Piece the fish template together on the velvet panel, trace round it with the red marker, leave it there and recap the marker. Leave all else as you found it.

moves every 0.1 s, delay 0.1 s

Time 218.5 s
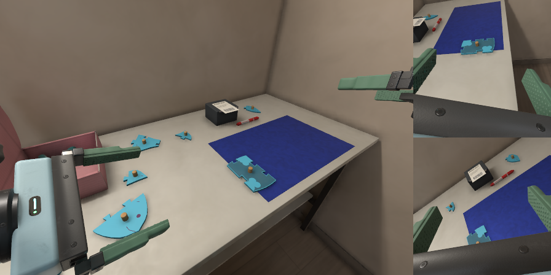C534 R576523333467530590593527525110e632572268 L479545292575531558547536420110e383576234 E481534

hold
E510506
E533520
E560536
E573545
E564539
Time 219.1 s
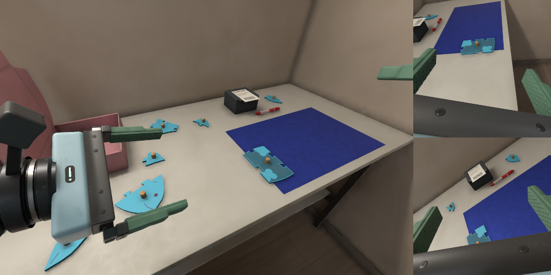C541 R595521318485530594596527506110e638569243 L492542296585531543531536412110e386573258 E492541

hold
hold
hold
hold
hold
hold
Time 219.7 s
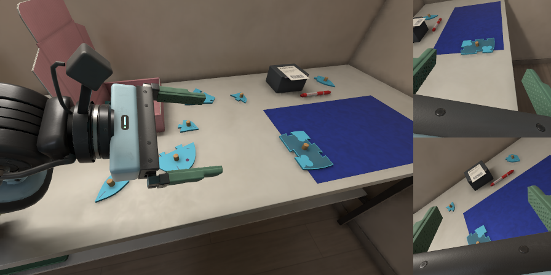C545 R607519305498530595596527493110e638567225 L501540298590531530518536409110e391571274 E500546

hold
R500498500 L500498500
R500493499e503489492 L500493500e504498499
R500486499e505479487 L500486499e507494498
R500479499e505472486 L500479499501500500500e507488498
R500475499e505468489 L500475500e507483500
R500473500501500500500e505467490 L500473500e506480500
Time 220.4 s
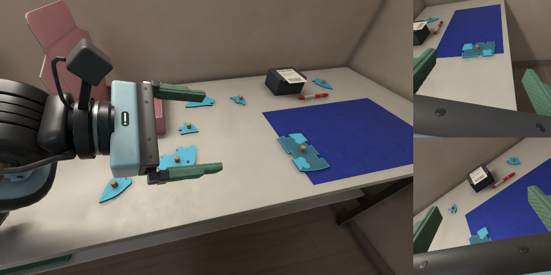C545 R607518306498530595596527493110e641561222 L502539299590530530518537409110e395572276 E500546

R500477500e503472492 L500477500e504481498
R500478500e502474494 L500479500e503481498
R500479500e502475496 L500479501e502481498
R500480500e501476496 L500479500e502482498
R500480500e501476496 L500479500e502481497
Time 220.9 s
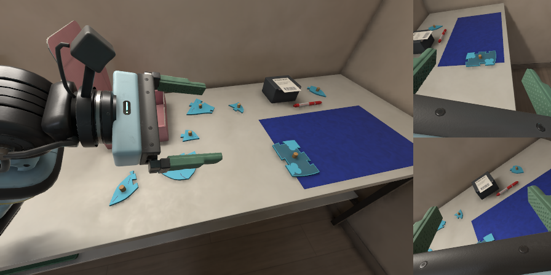C545 R607516309499529596596527493110e642558221 L502538302590530530518537409110e396573278 E500546

R500479500e501475496 L500479500e502481497
R500479500e501475496 L500479501e502481497
R500481501e501477496 L500482501e501482496
R500487501499500500500e500482495 L500487500e500486493
R500495501e499490496 L500494500499500500500e500493493
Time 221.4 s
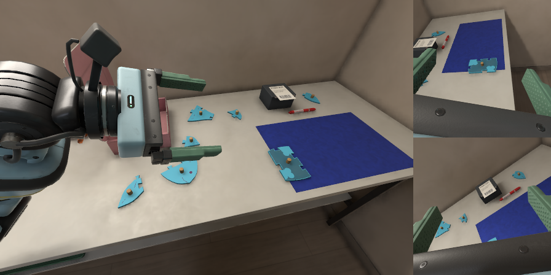C545 R607517313498530596596527493110e642558222 L502539306590530530518537409110e397575279 E500546

L500500500
hold
L500499500
hold
hold
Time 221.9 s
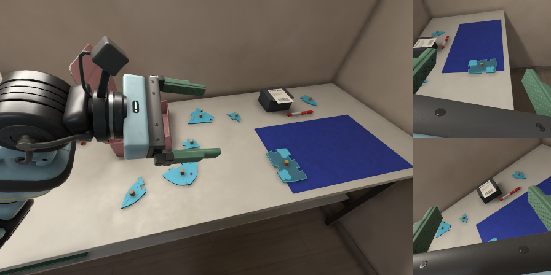C545 R607520314498530595596527493110e642560223 L502542307590531530518536409110e397578279 E500546

hold
R500498501501500500500
R501496503502501501500
R502495504503502502500
R503493505505503503500
R504491506506503504500
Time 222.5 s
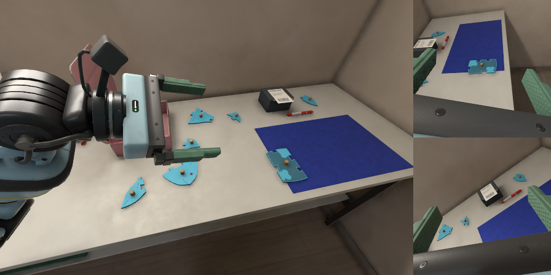C545 R608518315500526597595530492110e642560223 L502541307590531530518536409110e397578279 E500546

R505489507508504504500
R505487508509504505500
R505486508511504505500
R505483508512504505500
R504482508513503506500
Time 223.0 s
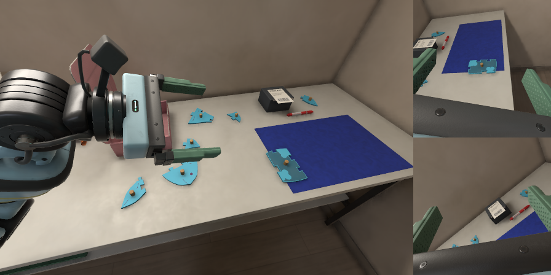C545 R610512319505511599592538491110e642561224 L502541307590531530518536409110e397578279 E500546

R504480508514502506500e500502500
R503479507515502506500e500502501
R501478506516501505500e499503503
R499477504518500505500e498505503
R497477503518498505500e498505503
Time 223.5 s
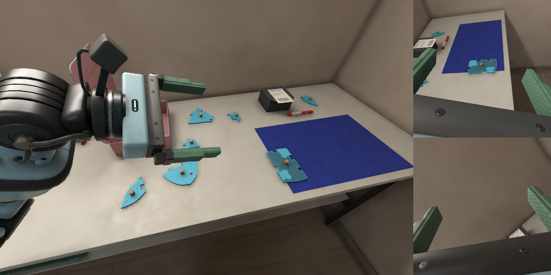C545 R611499323509481598587550502110e641562225 L502541306590531530518536409110e397578279 E500546

R493478501518497503500e498505504
R490479499518495502500e497506505
R485480497518493501500e497506505
R481483496517492499500e497505505
R477486495515490497500e497505505
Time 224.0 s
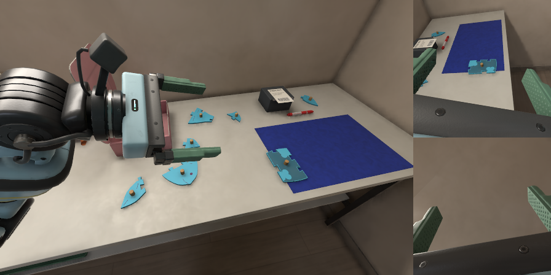C545 R606489323501453589584549524110e640565227 L502541306590531530518536409110e397578279 E500546

R473489494514488496500e497505505
R468494494513487495500e497505506
R464500494511485492500e497505505
R461506495508484490500e497505505
R460513495505484489500e497505505
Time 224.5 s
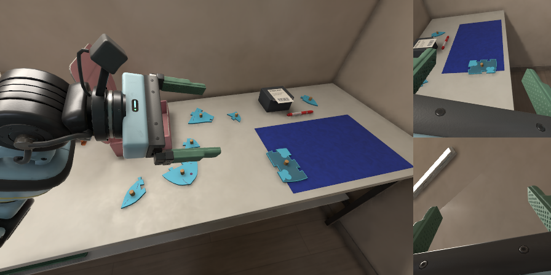C545 R589486320475436573578531554110e639567230 L502541306590531530518536409110e397578279 E500546

R458519496503484487500e497505505
R457525497500485486500e497504505
R457531499497486485500
R459538501495487484500e497505506
R462543503493488482500e496505507
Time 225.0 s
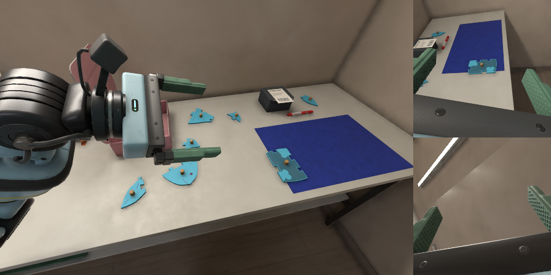C545 R566499318442446561566514574110e637570233 L502541306590531530518536409110e397578279 E500546

R465550505489489481500e496505506
R470552506487492481500e497503505
R476554507486495482500e497503505
R481556509486497482500e498502505
R487556510485499482500e498502505
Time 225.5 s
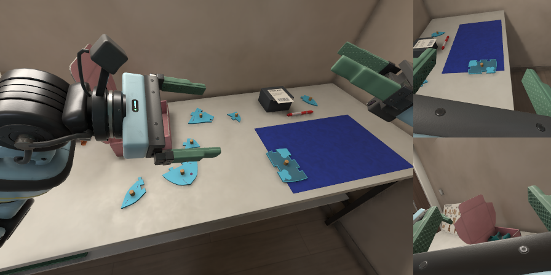C545 R550527322421482559558511581110e635573236 L502541307590531530518536409110e397578279 E500546

R492556511484502482500e498502505
R497554511485505484500e497502505
R502551511486507485500e498502504
R507548511486508485500e498501505
R511545511487509486500e498501505
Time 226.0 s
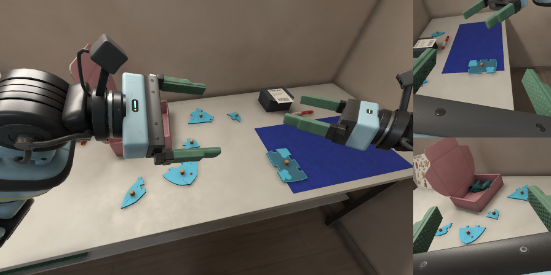C545 R548556327426523563567514573110e634574239 L502541306590531530518536409110e397578279 E500546

R513541511488511488500
R515536510489512489500
R516532509491512489500
R518529508492512490500
R518524507493512491500e499500503
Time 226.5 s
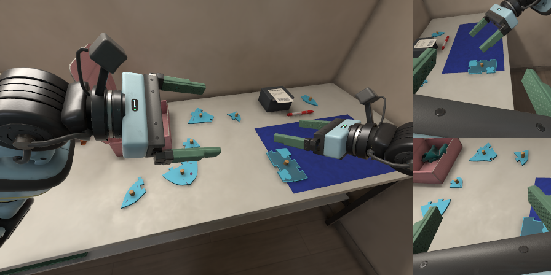C545 R556576332448550569583511555110e632575241 L502541306590531530518536409110e397578279 E500546

R517520506495512492500e499499503
R516517506496511493500e498501503
R515515505497510495500e498502503
R514511504497509496500e499501502
R512509503498508496500e499501502
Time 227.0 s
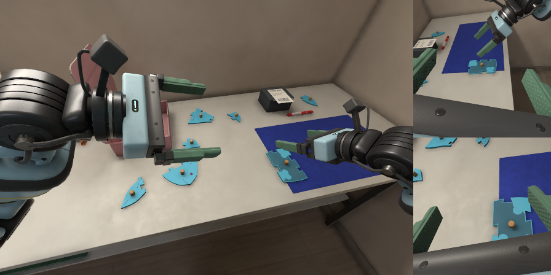C545 R565586335469561573593504536110e632576242 L502541306590531530518536409110e397578279 E500546

R510506502499507496500e498501502
R507505502499505497500e499501502
R505503501499504498500
R503503501
R501501500
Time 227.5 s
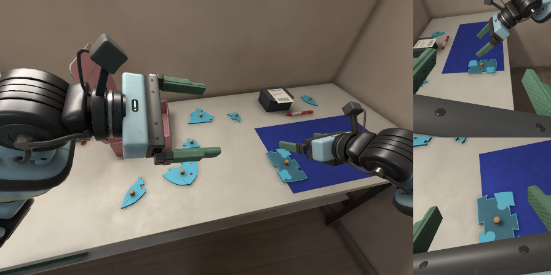C545 R569589336480564574597500526110e631576243 L502541306590531530518536409110e397578279 E500546

hold
hold
R503503497500499500500 L493507503498498501500
R507508494499498500500 L483515506496495502500
R512513490498496500500 L472525509493491502500
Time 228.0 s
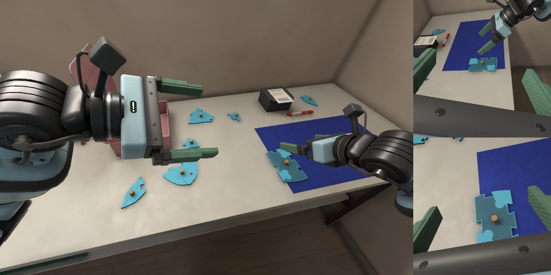C545 R571591335479565573596500527110e633575240 L498544308589533532521534408110e394579277 E500546

R516516487497495499500 L464534512490488503500
R517518486497495499500 L460538514488487504500
R516517487497495499500 L459538514488487504500
R513513490497496500500 L459538514489487504500
R508508493498497500500 L459538514489487504500
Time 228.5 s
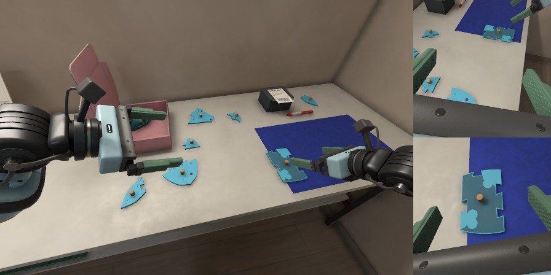C545 R579599328474569568593501536110e640565230 L477564315577546544540517410110e379582260 E500546

R504504496 L459539514489487504500
L459539514488487504500
L459538513489487504500
L461535512490488504500
L470526509492491503500
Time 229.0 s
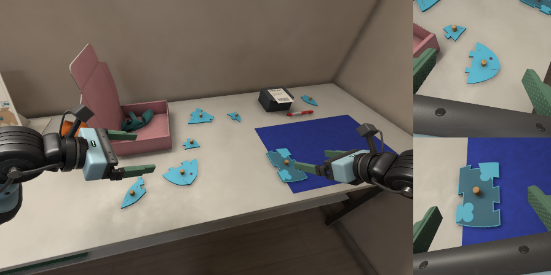C545 R580600327473569567593501537110e641563229 L455584322563560549560503420110e369579245 E500546

L481517506494494502500
L491509503
hold
hold
hold
R496507506500500500481
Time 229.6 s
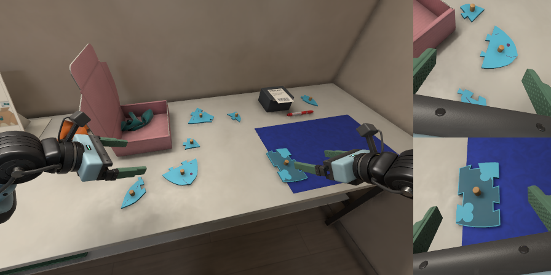C545 R580600327473569567593501537110e641563229 L450589323559564549564500423110e368578243 E500546

R491514512500500499460
R485522518500500499460
R482526521501500499460
R484525519501500500461
R489520514500500499500
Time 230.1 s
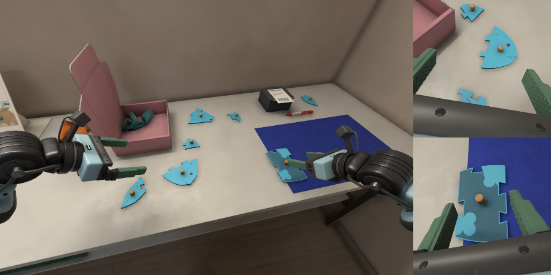C545 R573610335473569567593500537053e632579237 L450589323559564549564500423110e368578243 E500546

R493517510 L500500500
R496515507
R498513504
R499509503
hold
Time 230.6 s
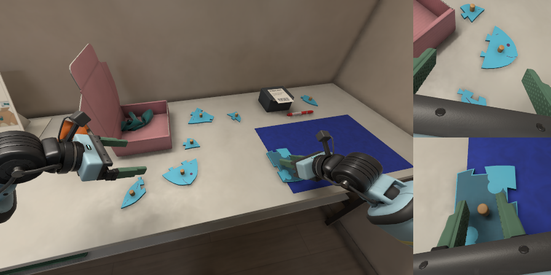C545 R570618340474570567593499537035e627585239 L450589323559564549564500423110e368578243 E500546

hold
R500500500
hold
R500500500500500500465
hold
hold
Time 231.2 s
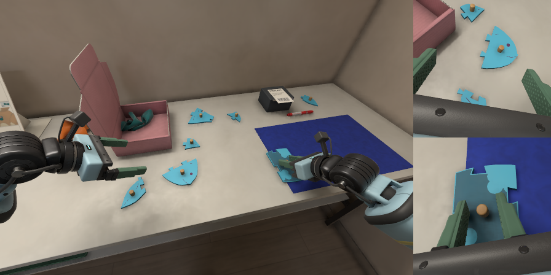C545 R570619340474570567593499537018e627585239 L450589323559564549564500423110e368578243 E500546

hold
hold
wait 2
R500496500
R500491500
R501485499e506490502
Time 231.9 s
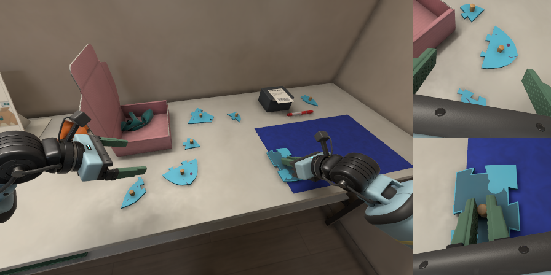C545 R570617340474570567593499537013e627584240 L450589323559564549564500423110e368578243 E500546

R501480496
R503476491
R505476488
R506480488
R504486491
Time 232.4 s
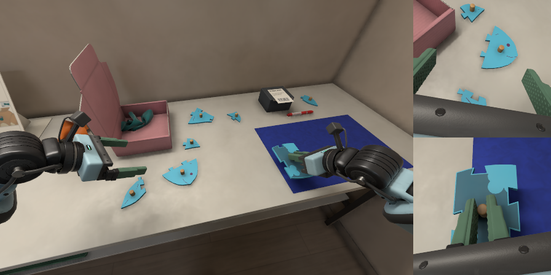C545 R572605335474570567593499537013e633577238 L450589323559564549564500423110e368579243 E500546

R502492495
hold
hold
hold
R508501504
R519502509500501500500
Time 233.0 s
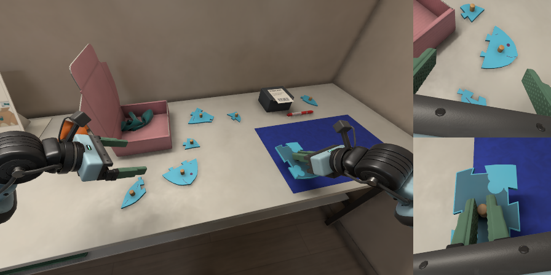C545 R574604335474570567593499537013e634575237 L450589323559564549564500423110e368579243 E500546

R532503514500503501500
R541504517500504500500
R545505519500503500500
R546505520500503500500
R546504520500504500500
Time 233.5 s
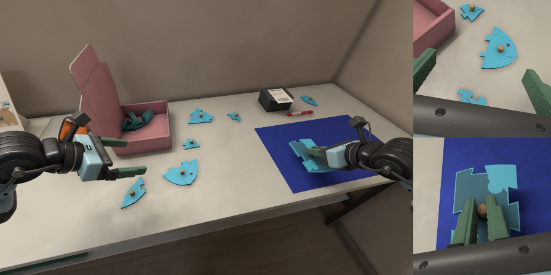C545 R595607344477570568595500532013e637570235 L450589323559564549564500423110e368578243 E500546

R546504520501504499500
R546505519501504499500
R546505519500504500500
R546504520500504500500
R545505520500504500500
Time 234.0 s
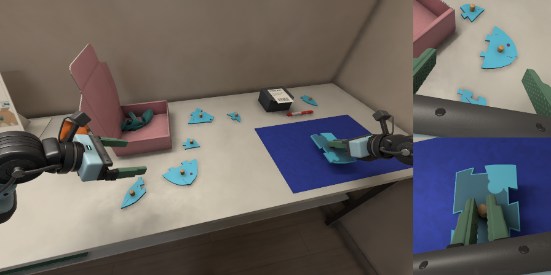C545 R617609353481570569597500526013e635570239 L450589323559564549564500423110e368578243 E500546

R540510517500504500500
R533513514
R519515508500502499500
R506513502
R500508499
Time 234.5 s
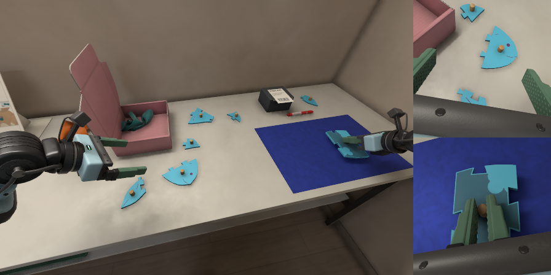C545 R633615360485570570598500522013e632573245 L450589323559564549564500423110e368578243 E500546

hold
hold
R500502500
R500504500
R500506500
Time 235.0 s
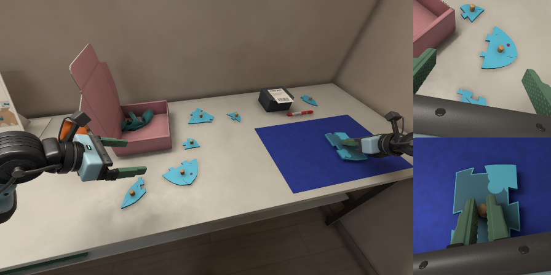C545 R633617360485570570598499521013e632574245 L450589323559564549564500423110e368578243 E500546

R500507500
R499507500
R500505500
hold
hold
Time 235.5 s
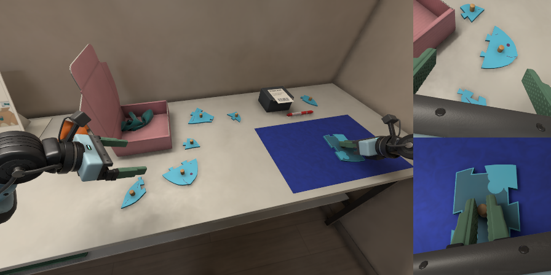C545 R633619360485570570598500521013e631575245 L450589323559564549564500423110e368579243 E500546

R500503500
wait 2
R500501500
R500500500500499500519
hold
R500501500500500500500
R500500500
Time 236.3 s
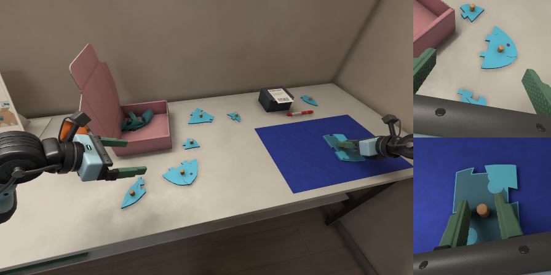C545 R633619360485570570598500522032e631575245 L450589323559564549564500423110e368579243 E500546

R500499500
R500495500 L501500496500502500500
R500489499 L503500492500505500500
R501479494 L505500486500508500500
R500472489500499500500 L507500482500511500500
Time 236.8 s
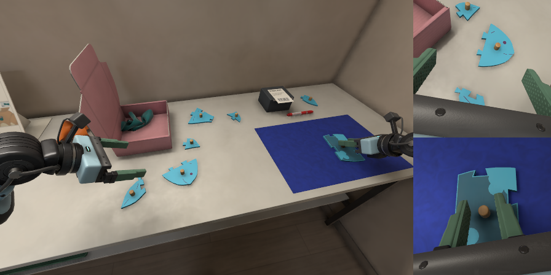C545 R634613358485570570598499522032e633573244 L452589319563564544557500418110e367577242 E500546

R487472481500495501500 L508500479500512500500
R471477475500490501500 L508500479500512500500
R459484473500486501500 L508501479500512500500
R453490475500484501500 L508501479500512500500
R451493476500484501500 L507501479499512500500
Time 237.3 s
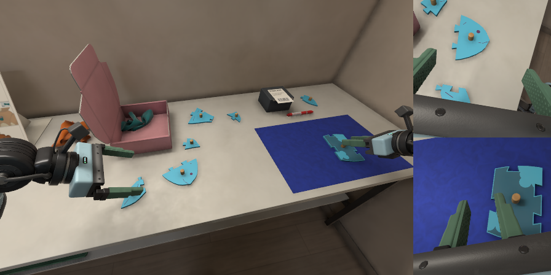C545 R618603347471569566592500539032e639564234 L456589309571564531539501408110e365575239 E500546

R451493476501484501500 L507500479499512500500
R450492475501483501500 L507500479500512500500
R451492475500483501500 L507501480500512501500
R451493475500483501500 L505501485500509501500
R451493475501484501500 L503500491500506500500
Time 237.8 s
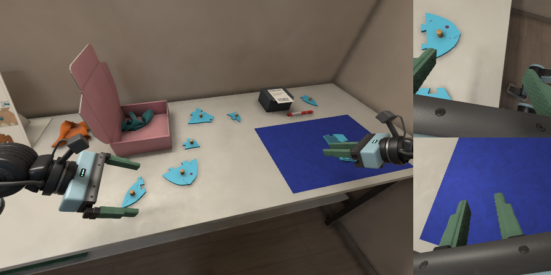C545 R589599333451568554574501567032e641561230 L459589298575564515519501402110e364575239 E500546

R451492474501484502500 L501500495
R452492474500483501500
R452493475500483501500
R453493475501484501500
R452493474501484501500
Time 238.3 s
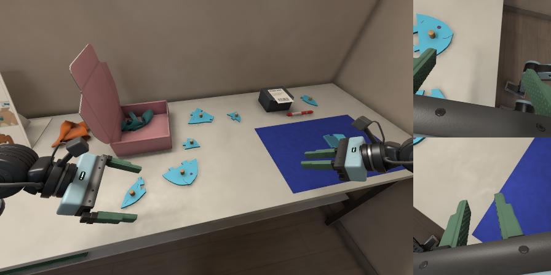C545 R566595321437567540554501584032e639565232 L459589297575564514517500402110e364575238 E500546

R452492474500484501500
R454493475500484501500
R457493476500485501500
R467494481500489501500
R478496487500492501500
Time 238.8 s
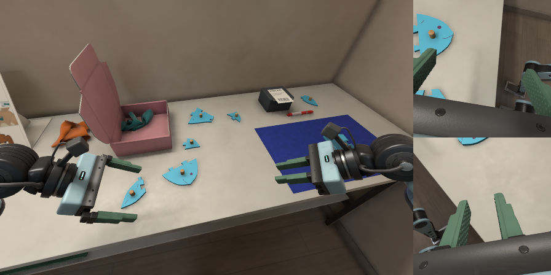C545 R543591308427565522530501596032e633574241 L459589297575564514517500402110e364575238 E500546

R490498494
hold
R500500500500500500500
hold
B500500501
B504499507
B511496519
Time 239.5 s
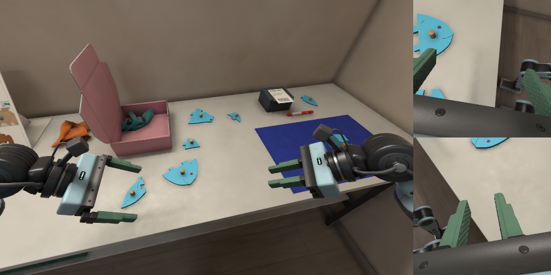C545 R540591307427565519526501597032e632575243 L459589297575564514517501402110e364575239 E500546

B520493534
B527491547
B534490559
B538489567
B541488572
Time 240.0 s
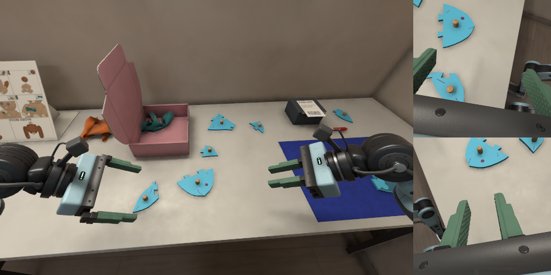C545 R540591307427565519526501596032e632575243 L459589297575564514518501402110e364575238 E500546

B543488574
B543488574
B540488571
B537489565
B531490555
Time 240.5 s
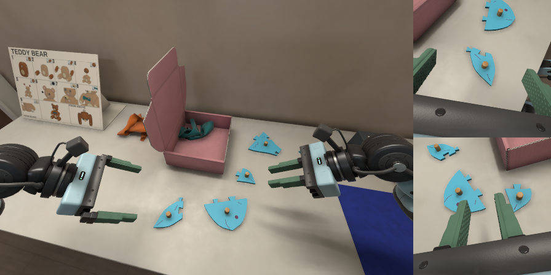C546 R540591307426565519526501597032e632575242 L459589297575564514517500402110e364575238 E500546

B525492545
B518494532
B510497518
hold
hold
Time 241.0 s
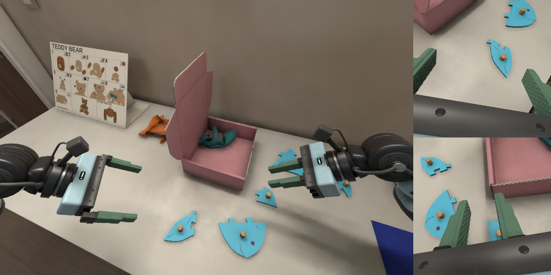C546 R540591307427565519526501597032e632575242 L459589297575564514517500402110e364575238 E500546

hold
hold
hold
hold
hold
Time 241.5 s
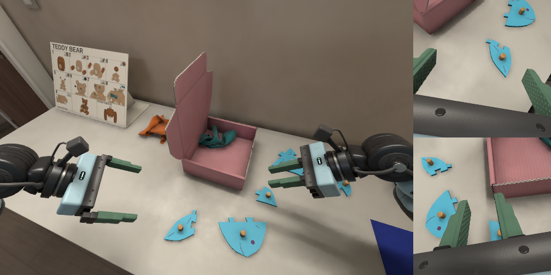C545 R540591307427565519526501596032e632575243 L459589297575564514517500402110e364575238 E500546

R508502505500499500507
R517505512500497500521
R529510520500496499500
R537513525500495498518
R542513528500494499500
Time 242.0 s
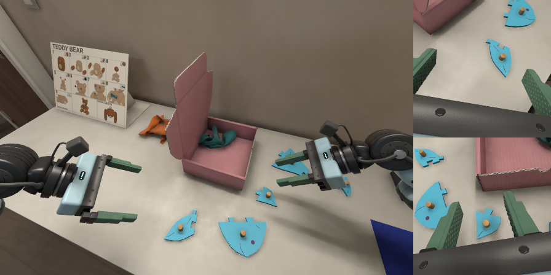C545 R551595314426566515521501598066e633574242 L459589297575564514517501402110e364575238 E500546

R542513528500493499515
R541513528500493498500
R541514528500494498515
R542514528500494498500
R542514528500494498515
